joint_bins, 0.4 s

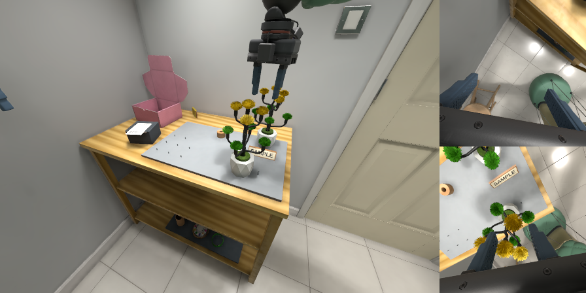R joints 146 39 -118 117 -48 83 104, 581 -118 306, 0 1 -100, -64 -77 0, 52. L joints 20 110 -1 110 115 -102 18, 519 633 283, 0 0 -100, 0 -100 0, 110. Torso joints 444. Base. Head 1 35. Camera 145 5 421, 82 1 -57, 1 -100 0

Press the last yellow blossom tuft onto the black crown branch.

135 126 133 115 138 142 122 120 128 128 128 128 128 128 128 255 129 128 128 128 128 128
